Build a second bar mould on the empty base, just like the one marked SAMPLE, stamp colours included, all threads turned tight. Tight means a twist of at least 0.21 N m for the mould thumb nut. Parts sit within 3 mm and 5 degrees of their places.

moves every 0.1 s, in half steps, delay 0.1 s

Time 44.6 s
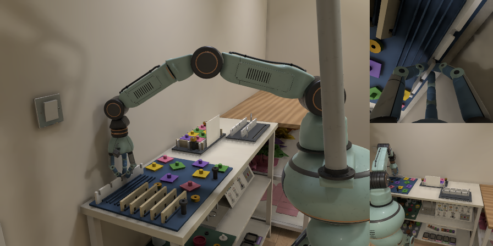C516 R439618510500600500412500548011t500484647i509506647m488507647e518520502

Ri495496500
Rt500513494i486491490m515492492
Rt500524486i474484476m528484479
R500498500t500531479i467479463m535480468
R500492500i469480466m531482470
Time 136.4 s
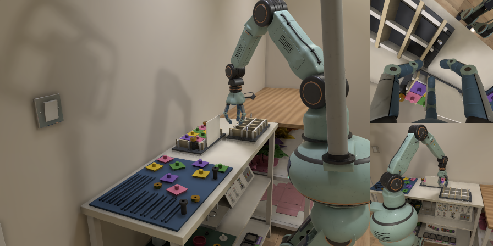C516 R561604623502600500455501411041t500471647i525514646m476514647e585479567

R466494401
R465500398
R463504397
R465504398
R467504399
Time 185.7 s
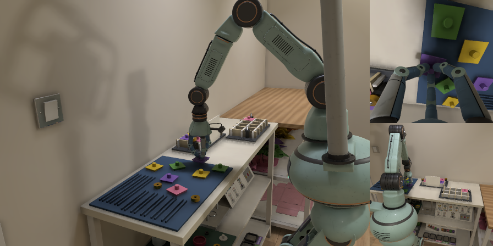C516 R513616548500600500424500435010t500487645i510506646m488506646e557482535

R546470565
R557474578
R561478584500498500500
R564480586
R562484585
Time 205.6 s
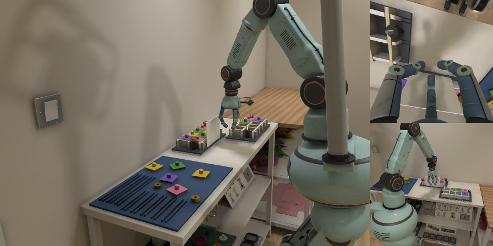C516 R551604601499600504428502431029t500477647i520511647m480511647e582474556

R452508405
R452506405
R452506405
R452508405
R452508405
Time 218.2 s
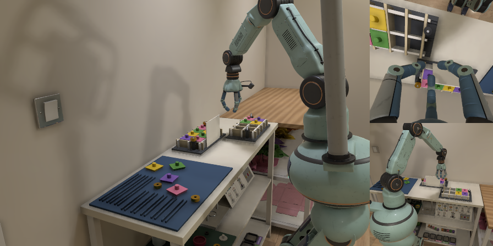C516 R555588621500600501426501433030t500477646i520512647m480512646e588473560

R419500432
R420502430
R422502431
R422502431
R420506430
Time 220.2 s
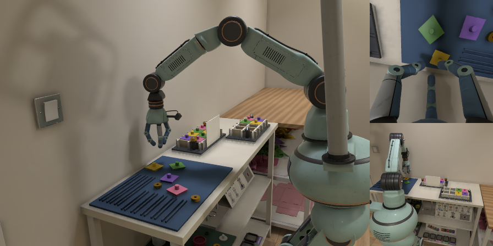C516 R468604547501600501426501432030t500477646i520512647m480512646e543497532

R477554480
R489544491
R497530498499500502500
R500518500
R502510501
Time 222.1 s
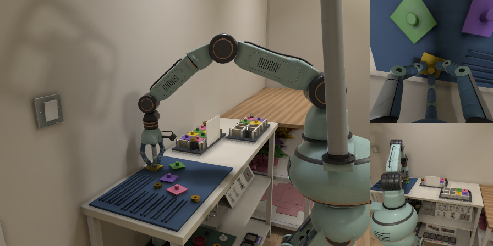C516 R464622543500600500426500432022t500481646i516509647m484510646e535511531

Rt500504500i496498500m504498500
Rt500504500i495498500m504497500
Rt500504500i495498500m504497500
Rt500501500i499499500m501499500
Rt500505497i492495495m508495495
Rt500511494i485491490m515491490
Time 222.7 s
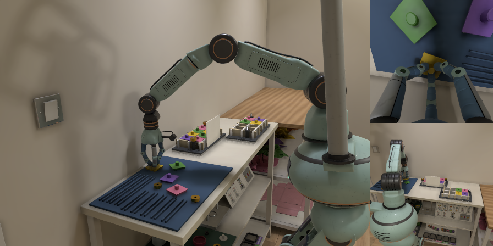C516 R464622543500600500426500432013t500485647i512507648m487508647e535511531

Rt500515492i481489487m519489487
hold
R500498500m517490489
R500494500
R500486500
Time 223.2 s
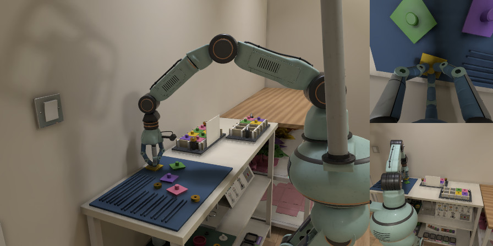C516 R464622543500600500426500432010t500487646i511506646m489507646e535511531

R502476501
R503466502
R509452509
R517440519500498500500
R533432532
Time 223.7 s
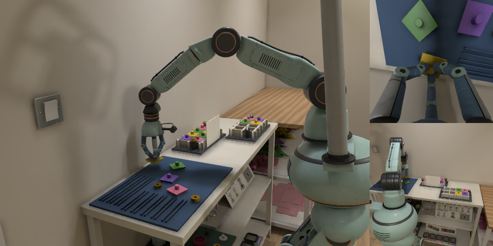C516 R465612544500600500426500432010t500487646i511506646m489507646e537506531

R548432545499498497500
R559440558499498497500
R565448564500496500500
R569456568500496500500
R571464569
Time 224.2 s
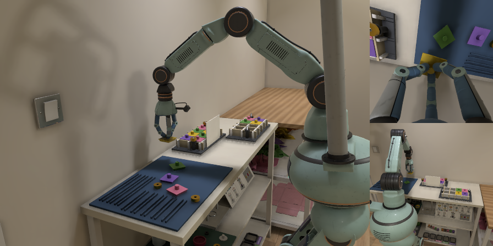C516 R480596558499600500428499430010t500487646i511506646m489507646e550489536

R575470571501498498500
R575474571501496498500
R574478573501496498500
R574480573501496498500
R576484574501496498500
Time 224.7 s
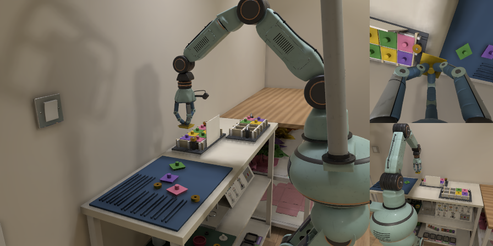C516 R501588578499600500430500428010t500487646i511506646m489507646e563479543

R576486572
R576488574501496498500
R576490574
R574490573501498498500
R576492574501496498500
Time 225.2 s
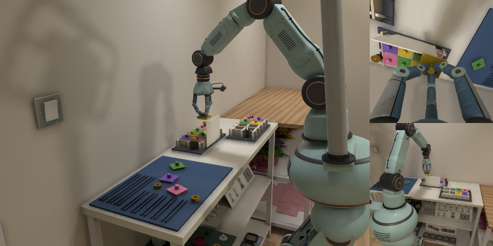C516 R522585599500600500433500426010t500487646i511506646m489507646e574474549

R576496572t500514492i482491489m516489490
R576496572501496498500
R576498574
R576502574500498500500
R576506574500496500500
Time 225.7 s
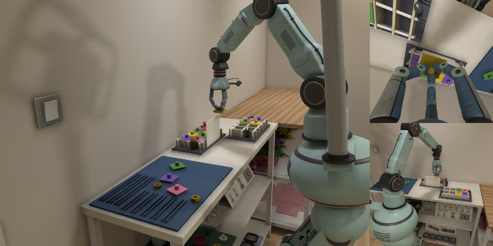C516 R543584619500600500435500424010t500487646i511506646m489507646e582474557

R576512572
R576518574503498499500
R573524570503496499500
R569536568
R565548564501498498500
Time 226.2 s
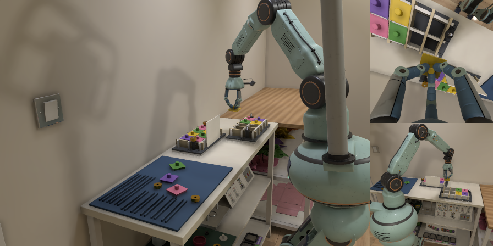C516 R564589639500600500438500421010t500487646i511506646m489507646e589479568

R551556549501498498500
R536562534
R518556517
R508546507
R502530501
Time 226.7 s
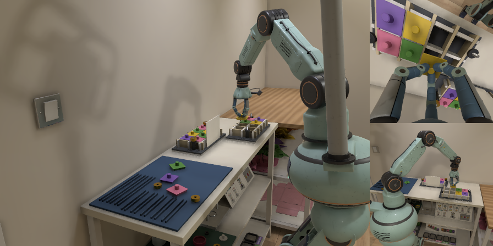C516 R575604649500600500439500421010t500487646i511506646m489507646e592489581

R500518500
R500510500
hold
hold
R500500500
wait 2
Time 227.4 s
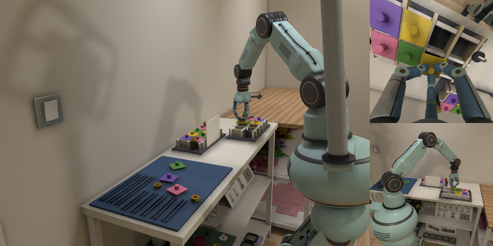C516 R575608649500600501439501421010t500487646i511506646m489507646e591492583

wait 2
R500502500500502500500
R501506498500504500500
R499508497500506500500
R498508499500506500500
R500508500
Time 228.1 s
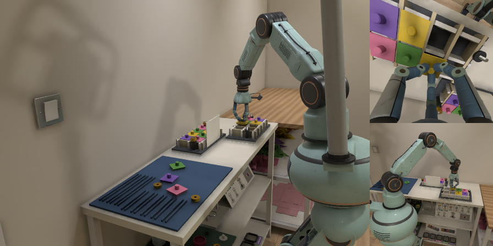C516 R575609649500600501436501423010t500487646i511506646m489507646e591492583

R500510500
R500510500
R500510500
R500510500
R500510500
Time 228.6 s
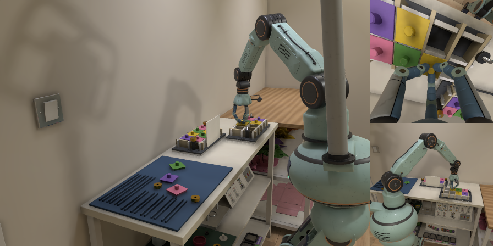C516 R575612649500600501436501424010t500487646i511506646m489507646e591493584

R500508500
R500506500
hold
R500500500
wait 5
R500500500t500512494i484491490m515490491
R500498500t500506497i493496496m507495496
Rt500499500i501500500m499500500
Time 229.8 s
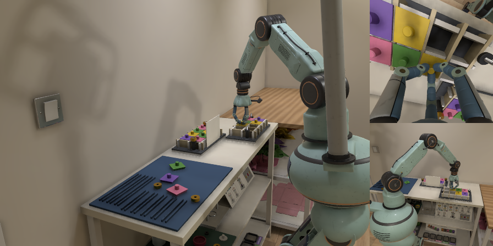C516 R575613649500600501436501423010t500487646i511506646m489507646e591494585

Rt500497500i502501500m498501500
Rt500496500i503502500m496502500
Rt500494500i506504500m494503500
Rt500494500i506504500m495503500
Rt500497500i504503500
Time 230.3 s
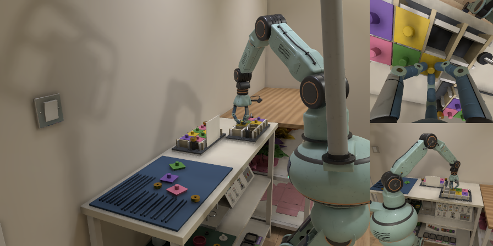C516 R575613649500600501436501423021t500481646i516509646m484509646e591494584

R500498500
R500492500
R500482500t500498500i502501500m499501500
R499468497
R495454493m499501500
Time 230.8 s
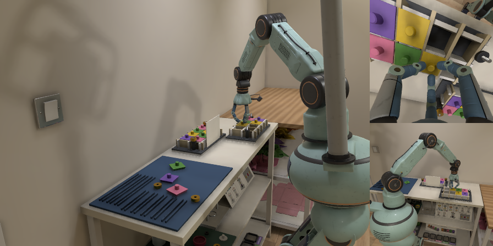C516 R575610649500600501436501423028t500478646i519511646m481511646e591493584

R482444479
R470442463
R455446445
R442456431
R435466423
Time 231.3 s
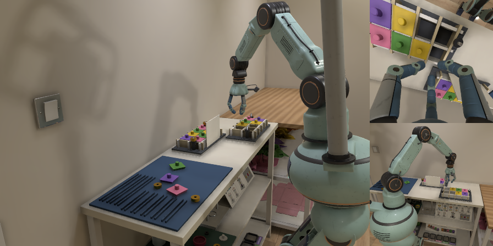C516 R567595639500600501436501424030t500477646i520512646m480512646e590483574

R433474419
R432480416
R434484417
R433488419
R431492418
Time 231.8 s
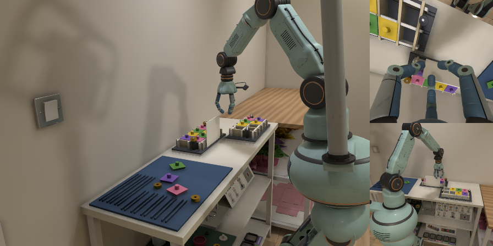C516 R548589617501600501436502424030t500477646i520512646m480512646e584474559

R434496417
R434496417
R432498416
R432500416
R432502416
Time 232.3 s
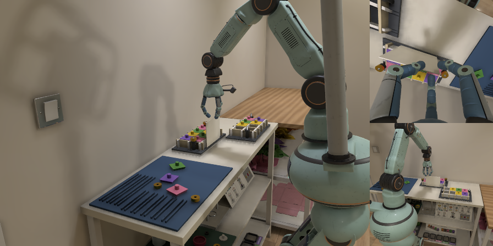C516 R529588593501600501436501424030t500477646i520512646m480512646e579471548

R433504419
R433506419
R434510417
R436514418
R433518419
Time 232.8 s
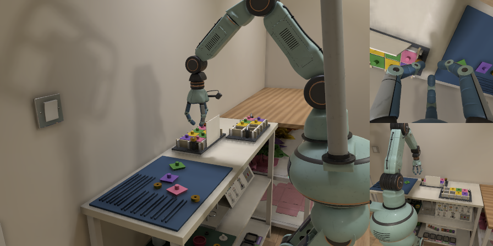C516 R511590571501600501436501424030t500477646i520512646m480512646e571472540

R433526419
R436534421498500503500
R441546426
R446556433
R458564449
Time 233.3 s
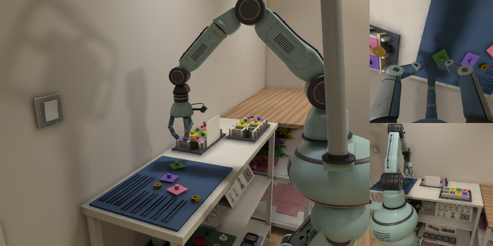C516 R493599549500600501436501424030t500477646i520512646m480512646e559480533

R471568466
R486560483
R495546493
R499530497
R500520500
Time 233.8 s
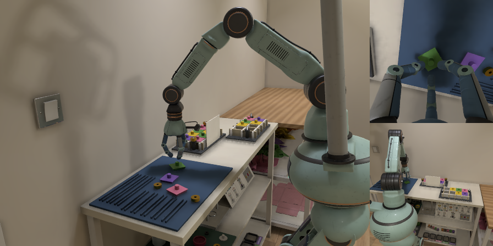C516 R488615542500600500436500424030t500477646i520512646m480512646e548490531

R500510500
R500504500
hold
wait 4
R501506503
R501512503498500499500
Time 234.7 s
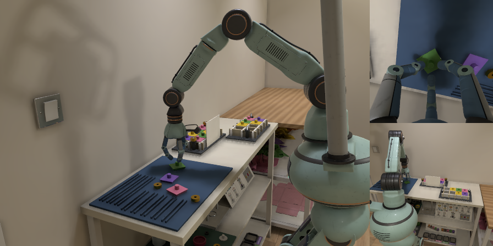C516 R488617542500600500436500424030t500477646i520512646m480512646e547492531

R499518502
R499522502t500504500i496498500m504498500
R500518500
R500512500i496498500m504498500
R500508500t500504500i496498500m504497500
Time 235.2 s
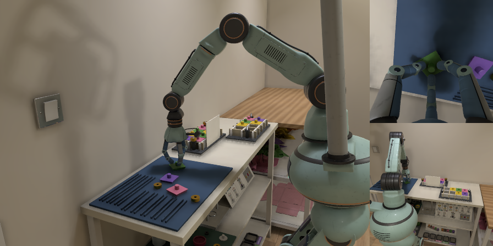C516 R487621543500600499435500424025t500480646i518510646m483511646e545495532

Ri496498500m504497500
Rt500504500i496497500m504497500
Rt500504500i496497500m504497500
Rt500504501i496497500m504498500
Rt500502501i500500499m501500500
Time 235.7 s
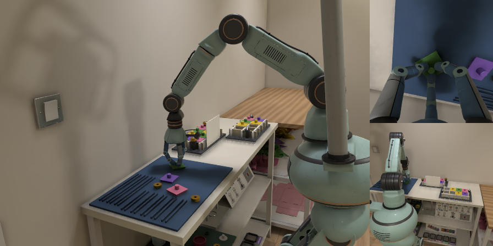C516 R487622543500600499435499424014t500485646i513508647m487507647e544495532

R500500500501500498500t500504498i492496496m508496496
Rt500510494i485492491m515492491
Rt500514491i480488487m520489487
R500500500i481489488m518489488
hold
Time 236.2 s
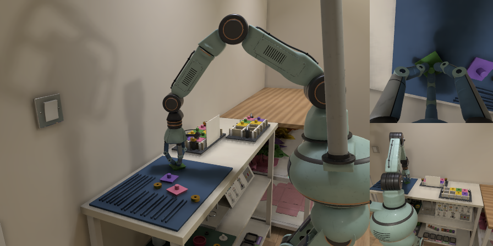C516 R487622543501600500436500424011t500487646i512507646m489506646e544495532

R500494500t500512493
R500484500
R502474501m517490489
R503462502
R508446507500502500500
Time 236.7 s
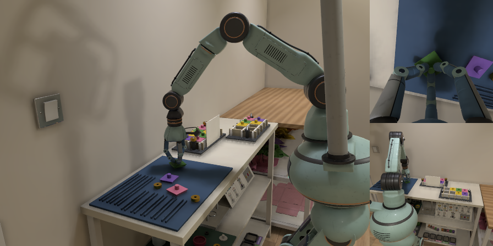C516 R488619543501600500436500424010t500486645i512506646m489506646e546493532

R515434515500504500500
R529424530500508500500
R545424546500512500500
R558434560500514500500
R566446566501516498500
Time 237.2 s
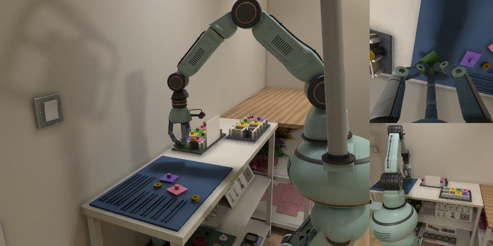C516 R494601549500600500431500428010t500486645i512506646m489506646e557481533

R572458572499518497500
R575468576499518497500
R576476577501520498500
R578482578501520498500
R578488578501520498500
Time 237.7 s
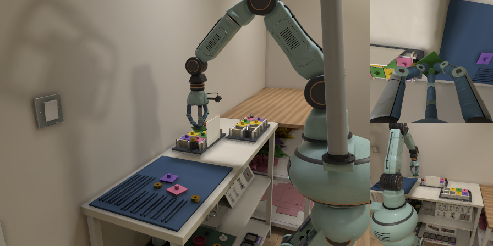C516 R514590569500600500420500440010t500486645i512506646m489506646e572471538

R576492577501520498500
R577494580503520499500
R577498580503520499500
R580502579501520498500
R578504578501520498500
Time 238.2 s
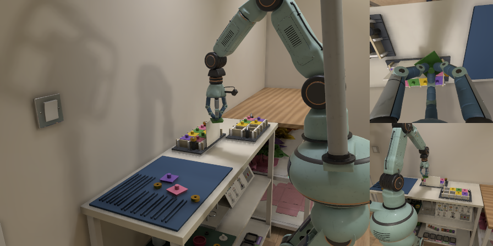C516 R536588591500600500410500457010t500486645i512506646m489506646e582468545

R576506577501520498500
R578508578501520498500
R580510579501518498500
R577510580503520499500
R577514580503520499500
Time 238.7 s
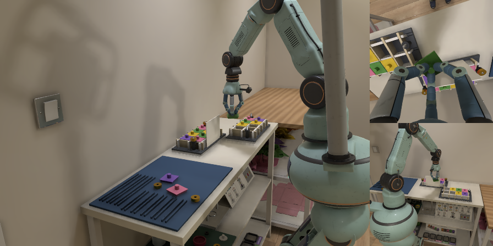C516 R557589612500600500403500474010t500486645i512506646m489506646e588470555

R578518578501520498500
R576524574501520498500
R573530575503518499500
R566538566503516499500
R554544555501514498500
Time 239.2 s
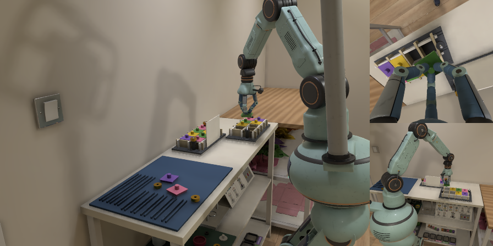C516 R579595633500600500400500493010t500486645i512506646m489506646e595477569

R535546536501510498500
R519546520
R507532508
R502520501i481491489
R501510498
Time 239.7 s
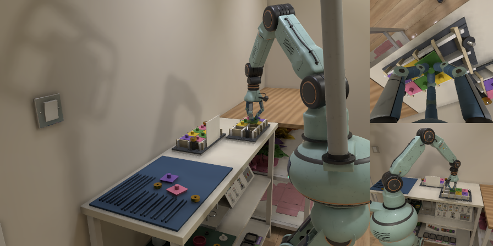C516 R588606642501600500400501500010t500486645i512506646m489506646e597485579

R498506499
hold
hold
R500500500
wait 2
R500500500501502503500
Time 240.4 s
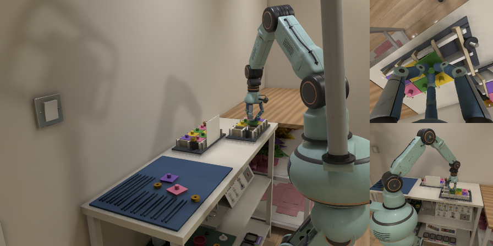C516 R588608642501600501400501500010t500486645i512506646m489506646e597486580

R500500500501504503500
R502502501499506502500
R501502503498508503500
R501504503499508506500
R501504503500508504500
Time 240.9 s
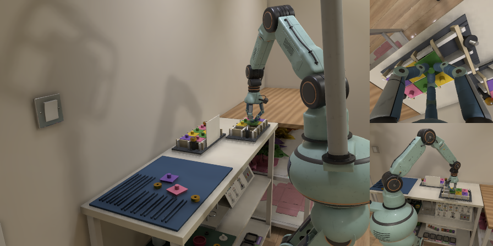C516 R587608642498600500400498504010t500486645i512506646m489506646e597486580

R502506501501506503500
R500508500
R500510500
R500510500
R500510500
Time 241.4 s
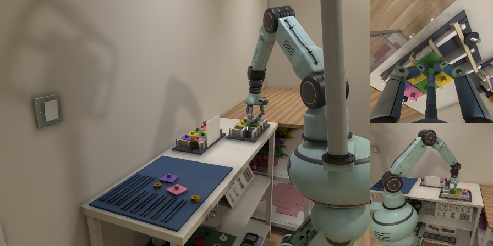C516 R588610643496600501400496509010t500486645i512506646m489506646e598487581

R500510500
R500510500
R500508500
R500506500
hold
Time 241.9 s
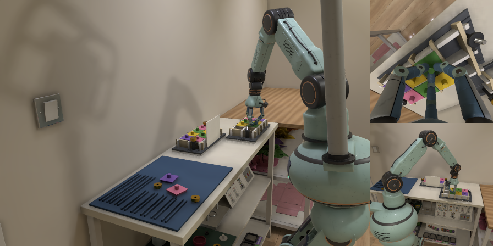C516 R588613643496600501400496509010t500486645i512506646m489506646e598488582

hold
R500500500
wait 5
Rt500506497i490495495m509494495
R500498500t500499500i499500500m501500500
Rt500498500i502501500m498501500
Rt500496500i503502500m497502500
Rt500495500i505504499m493504499
Rt500494501i505504500m493504500
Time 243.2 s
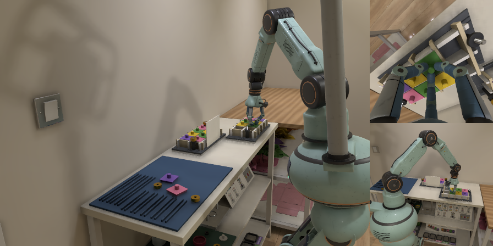C516 R588613643496600501400496508015t500484646i514507647m487507646e598488582

Rt500497501i504503500m495503500
hold
R500498500
R500492500
R498482499t500498500i501501500m499501500
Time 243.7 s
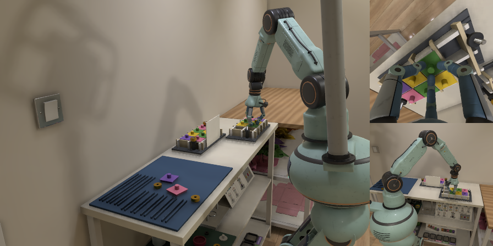C516 R588613643496600501400496508027t500479647i519511646m481510646e598488582

R497470496
R493460492
R480458478
R466464458
R449472440
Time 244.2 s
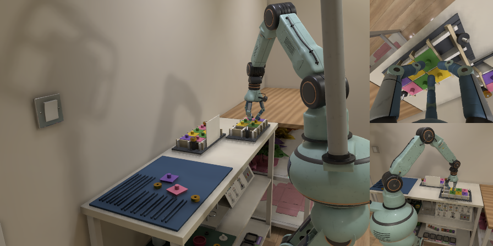C516 R585604640496600501400496509030t500477647i520512646m480511646e597483577

R436478426
R431486418498500499500
R430492415
R430496415
R430496415
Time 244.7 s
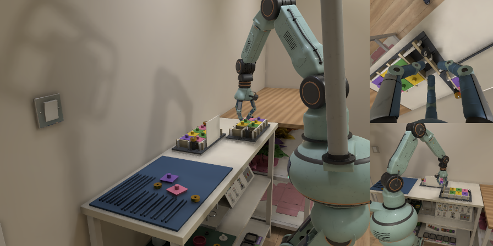C516 R569599620497600501400497509030t500477647i520512646m480511646e591474563

R429500414
R429502414498500499500
R429504414
R428504416
R429504417
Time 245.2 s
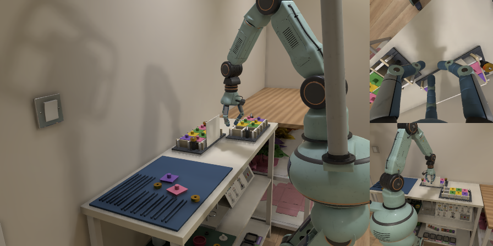C516 R549599596498600501400498509030t500477647i520512646m480511646e583470551

R430506415
R430508415500500500500
R428508416
R428508416
R429508417497500501500
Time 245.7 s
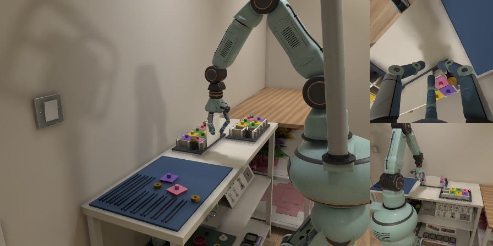C516 R529601573498600501400498509030t500477647i520512646m480511646e575471542

R429508417
R429508414
R430510415498500499500
R429512414
R429512417
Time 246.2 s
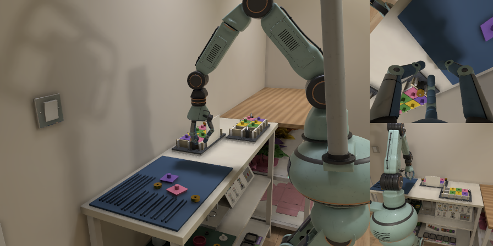C516 R510603550499600501400499509030t500477647i520512646m480511646e564475533

R429514417
R431518418
R431520418
R437524424500500500500
R446528433
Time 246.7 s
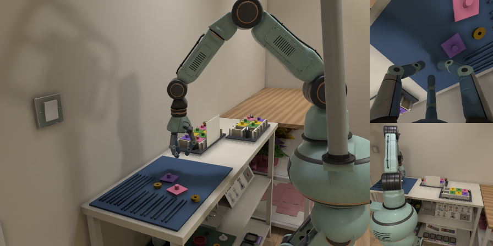C516 R490607527500600500400500509030t500477647i520512646m480511646e552484523

R460532453
R475532470
R489526487
R496518495
R500510500
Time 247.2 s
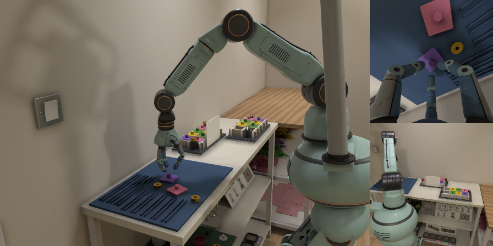C516 R480615515500600501400500509030t500477647i520512646m480511646e543493517

R500506500
hold
hold
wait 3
R501506503498498499500
R501514503
